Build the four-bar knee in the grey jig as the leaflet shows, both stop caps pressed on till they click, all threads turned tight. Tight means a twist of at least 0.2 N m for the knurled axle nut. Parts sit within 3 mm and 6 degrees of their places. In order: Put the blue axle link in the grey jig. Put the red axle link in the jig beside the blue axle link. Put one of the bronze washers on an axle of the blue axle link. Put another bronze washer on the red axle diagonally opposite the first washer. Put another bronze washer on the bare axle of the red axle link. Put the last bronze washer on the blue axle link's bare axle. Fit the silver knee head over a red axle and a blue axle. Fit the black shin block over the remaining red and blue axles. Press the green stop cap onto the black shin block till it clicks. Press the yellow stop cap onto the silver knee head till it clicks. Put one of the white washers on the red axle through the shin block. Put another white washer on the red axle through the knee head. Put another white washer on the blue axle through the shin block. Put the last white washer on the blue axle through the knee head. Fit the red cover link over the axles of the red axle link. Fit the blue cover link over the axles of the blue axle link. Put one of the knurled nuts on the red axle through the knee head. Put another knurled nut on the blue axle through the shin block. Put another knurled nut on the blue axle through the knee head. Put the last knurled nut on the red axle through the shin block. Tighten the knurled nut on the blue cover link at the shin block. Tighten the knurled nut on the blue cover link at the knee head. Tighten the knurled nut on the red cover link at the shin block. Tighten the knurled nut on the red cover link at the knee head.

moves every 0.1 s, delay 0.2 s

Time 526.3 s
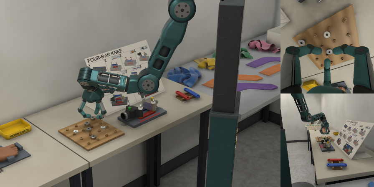C525 R445744707501600501478501402032t500475636i521512636m479512636e510690688

R468518491500496500500
R482522495499497500500
R493516498
R499506500500500501500
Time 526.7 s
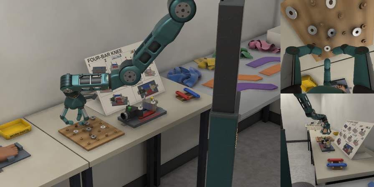C525 R428750702501600501484501401032t500475636i521512636m479512636e490679686

hold
R501500500
R500500500
R499504500
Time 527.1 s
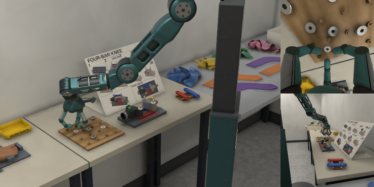C525 R427752702500600500485500401032t500475636i521512636m479512636e488677686

R499508500
R500511500
R501513500
R500512500
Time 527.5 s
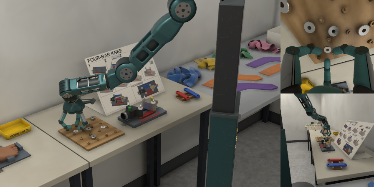C525 R426755702500600500485500401032t500475636i521512636m479512636e487676686

R499510500
R500507500
R500503500
R500501500
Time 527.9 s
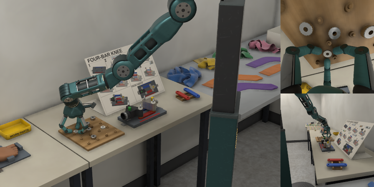C525 R427760702500600500485500401032t500475636i521512636m479512636e484674686

Rt500500501
Rm499500501
hold
Rt500503500i498499500m502499500
Rt500505500i496498500m504498500
hold
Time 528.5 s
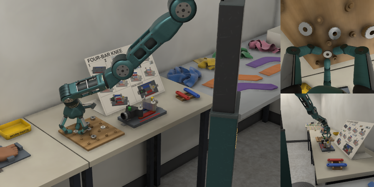C525 R426760702500600501485501401032t500476637i521512636m479512636e483673686

Rt500504500i496498500m504498500
Rt500503500i496498500m504498500
Rt500503500i496498500m504498500
Rt500504500i496498500m504498500
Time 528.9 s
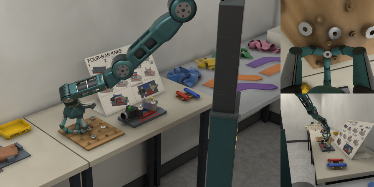C525 R426760702500600500485500401022t500481636i517510636m483510636e483673686

Rt500501500i500500501m500500501
Rt500500499i498499498m502499498
Rt500501498i496498497m504498497
hold
Rt500503499
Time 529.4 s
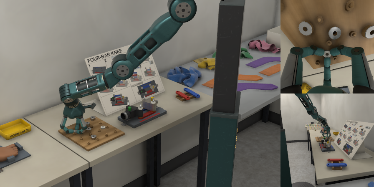C525 R426760702500600500485500401018t500482636i515509636m485509636e483673686

hold
hold
R500498500
R500494500
R500489500
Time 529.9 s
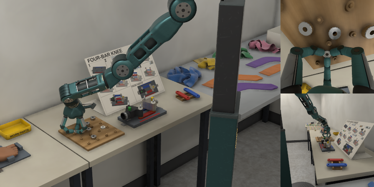C525 R426760702500600500485500401017t500483636i515508636m485509636e483673686

R501485501
R508483505
R517482511
R530482519500501500500
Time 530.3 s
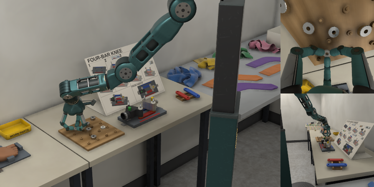C525 R427755702500600500485500401017t500483636i514508636m485508636e486676686

R540482525
R547483528500502500500
R549484530
R549484530500502499500
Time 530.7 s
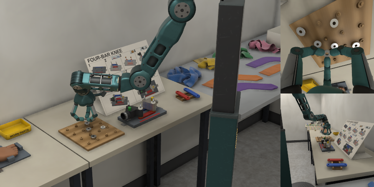C525 R441747710500600500484500401017t500483636i514508636m485508636e501686689

R549484530
R548483530501502500500
R548484530
R547485529500502499500
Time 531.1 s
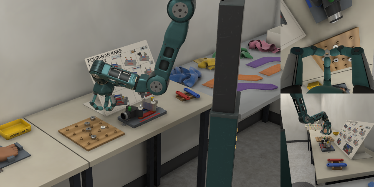C525 R462740723500600500481500402017t500483636i514508636m485508636e520694691

R544486526
R536490522501501499500
R527496517
R515499510
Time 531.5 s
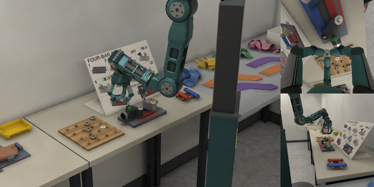C525 R481734735500600500479500402017t500483636i514508636m485508636e533696691

hold
hold
hold
hold
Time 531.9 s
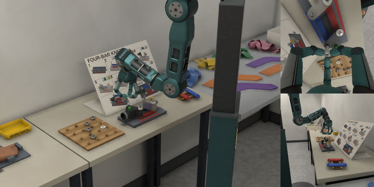C525 R487733738500600501479501402017t500483636i514508636m485508636e537696690

R500506499
R499511499
R499513499
R500511500
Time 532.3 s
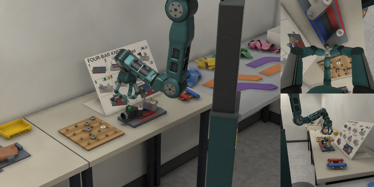C525 R486735738501600501479501402017t500483636i514508636m485508636e537696690

R500508500
R500506500
R500506500
R500507500
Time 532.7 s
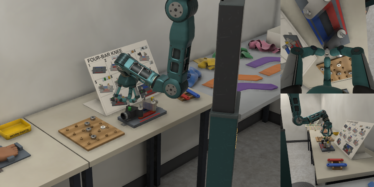C525 R486739738500600501479501402017t500483636i514508636m485508636e538697689

R500509500
R500510500
R500509500
R500508500
